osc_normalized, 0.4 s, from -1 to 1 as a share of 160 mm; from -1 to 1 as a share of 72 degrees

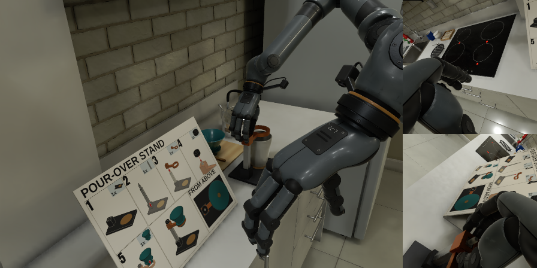R 406 -382 990, 1 0 -100, 75 66 1, 29, tips 16 26 123, 26 72 125, 6 73 125, -14 66 121. L 575 194 1182, 0 0 -100, -100 0 0, 96, tips 17 13 122, 29 -106 123, 6 -107 125, -18 -107 121. Base. Camera 756 472 1466, -20 -87 -45, -97 25 -5

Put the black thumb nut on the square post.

[0.135, -0.148, -0.001, -0.009, 0.003, -0.160, -0.05, 0.008, -0.047, 0.000, 0.004, 0.036, 0.000, 0.000, 0.028, 0.000, -0.004, 0.057, 0.000, 0.000, 0.000, 0.000, 0.000, 0.000, 0.000, -1.00, 0.000, 0.000, 0.000, 0.000, 0.000, 0.000, 0.000, 0.000, 0.000, 0.000, 0.000, 0.000, 0.000, 0.000, 0.000]
